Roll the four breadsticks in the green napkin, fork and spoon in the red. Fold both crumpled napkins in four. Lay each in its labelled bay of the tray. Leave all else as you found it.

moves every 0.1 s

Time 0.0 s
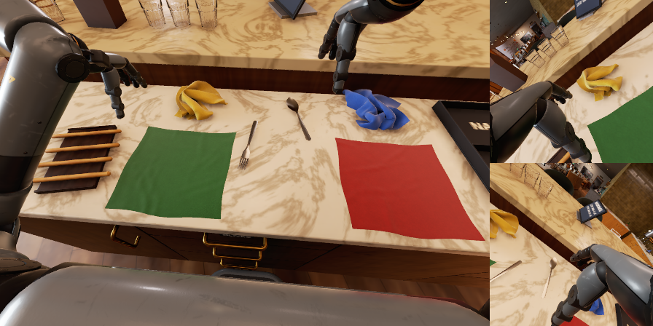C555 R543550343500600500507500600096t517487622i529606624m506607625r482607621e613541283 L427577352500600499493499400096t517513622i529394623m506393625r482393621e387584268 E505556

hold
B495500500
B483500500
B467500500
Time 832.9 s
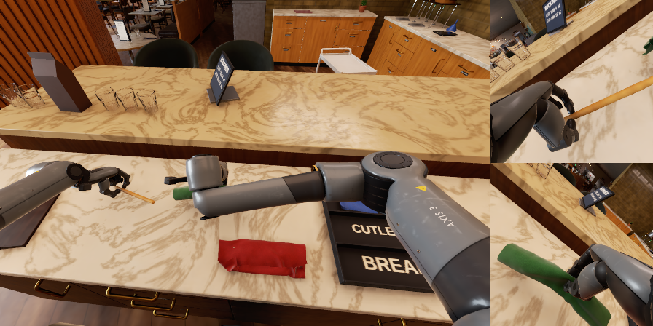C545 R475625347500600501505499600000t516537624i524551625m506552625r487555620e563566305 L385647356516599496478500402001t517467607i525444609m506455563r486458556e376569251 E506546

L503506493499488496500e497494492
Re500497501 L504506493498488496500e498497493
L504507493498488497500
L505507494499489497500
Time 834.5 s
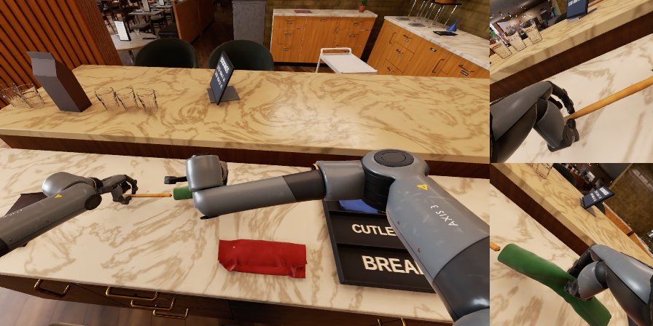C545 R475624347500600501505499600000t516537624i524551625m506552625r487555620e563565305 L395650351525597498507496400001t517467607i525444609m506455563r486458556e375569245 E506546

hold
hold
hold
hold
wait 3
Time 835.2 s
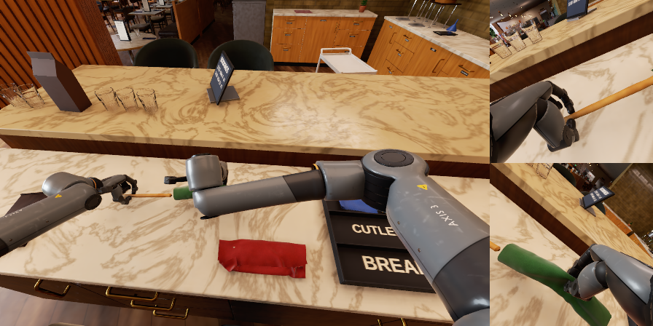C545 R475624347500600501505499600000t516537624i524551625m506552625r487555620e563565305 L395650351525597498507496400001t517467607i525444609m506455563r486458556e375569245 E506546

L500500499
hold
hold
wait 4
Lt501495499i499506496
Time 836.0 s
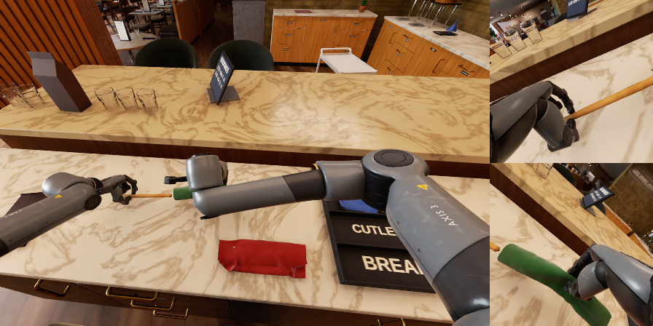C545 R475624347500600501505499600000t516537624i524551625m506552625r487555620e563565305 L395650351525597498507496400001t517467607i525444609m506455563r486458556e375569245 E506546

hold
hold
hold
hold
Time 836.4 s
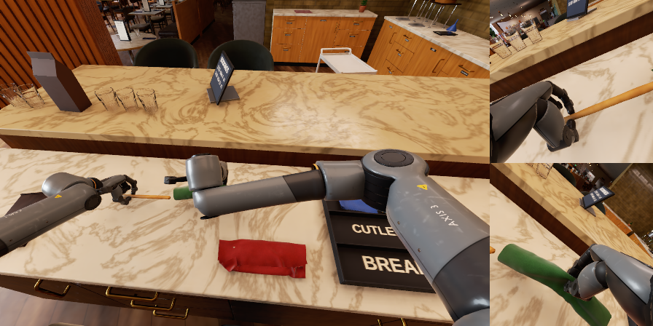C545 R475624347500600501505499600000t516537624i524551625m506552625r487555620e563565305 L395650351525597498507496400001t516468608i525445608m506455563r486458556e375569245 E506546

hold
hold
hold
hold
Lt502494497i499504498
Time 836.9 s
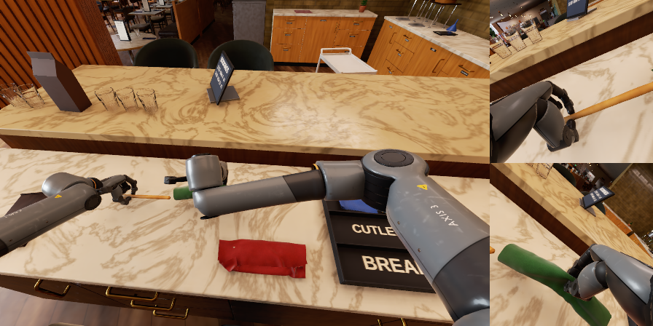C545 R475624347500600501505499600000t516537624i524551625m506552625r487555620e563565305 L395650351525597498507496400001t516468608i525445608m506455563r486458556e375569245 E506546

hold
hold
hold
hold
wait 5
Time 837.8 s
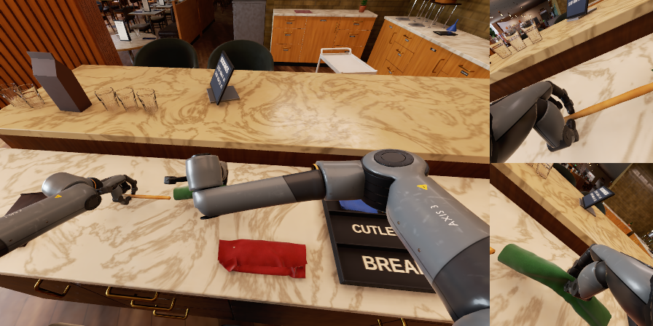C545 R475624347500600501505499600000t516537624i524551625m506552625r487555620e563565305 L395650351525597498507496400001t516468608i525445608m506455563r486458556e375569245 E506546

hold
hold
hold
hold
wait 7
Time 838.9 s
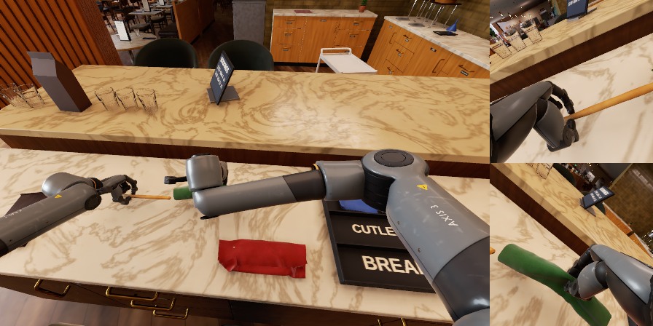C545 R475624347500600501505499600000t516537624i524551625m506552625r487555620e563565305 L395650351525597498507496400001t516468608i525445608m506455563r486458556e375569245 E506546

hold
hold
hold
hold
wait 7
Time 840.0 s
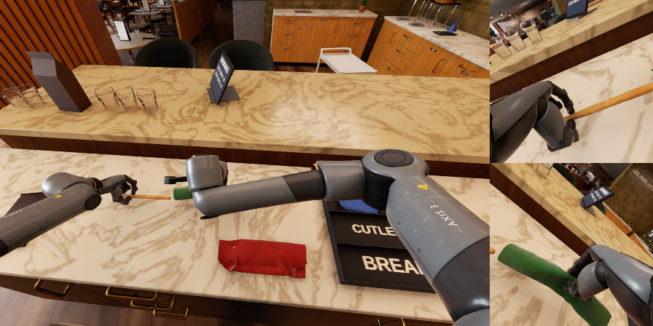C545 R475624347500600501505499600000t516537624i524551625m506552625r487555620e563565305 L395650351525597498507496400001t516468608i525445608m506455563r486458556e375569245 E506546

hold
hold
Lt503494497i500503499
hold
hold
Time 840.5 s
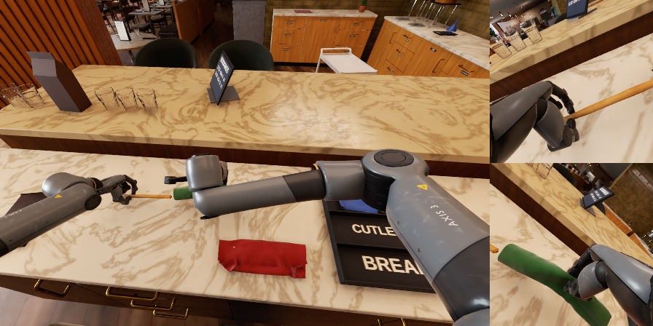C545 R475624347500600501505499600000t516537624i524551625m506552625r487555620e563565305 L395650351525597498507496400001t517467607i525444609m506455563r486458556e375569245 E506546

hold
hold
hold
hold
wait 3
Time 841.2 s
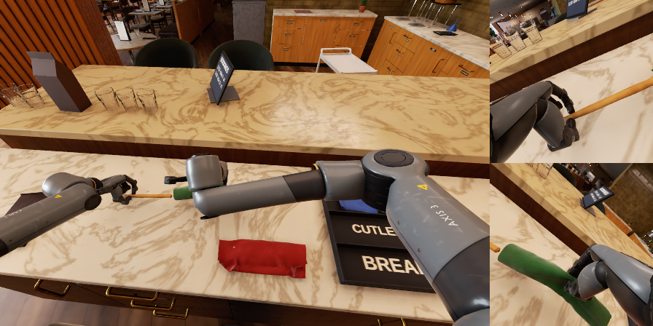C545 R475624347500600501505499600000t516537624i524551625m506552625r487555620e563565305 L395650351525597498507496400001t518467607i525443609m506455563r486458556e375569245 E506546

hold
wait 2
Li500505497
hold
hold
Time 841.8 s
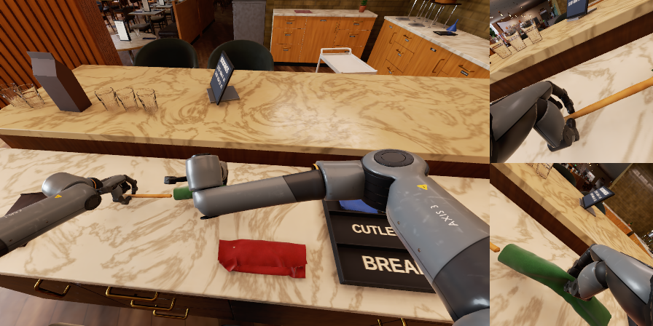C545 R475624347500600501505499600000t516537624i524551625m506552625r487555620e563565305 L395650351525597498507496400001t518467607i525443609m506455563r486458556e375569245 E506546

hold
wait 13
Lt501495498
hold
hold
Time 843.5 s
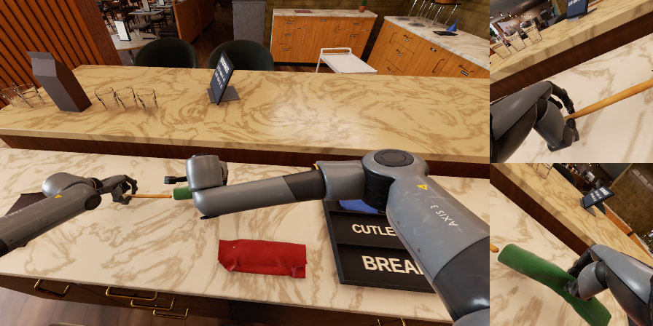C545 R475624347500600501505499600000t516537624i524551625m506552625r487555620e563565305 L395650351525597498507496400001t517467607i525444609m506455563r486458556e375569245 E506546

hold
hold
hold
hold
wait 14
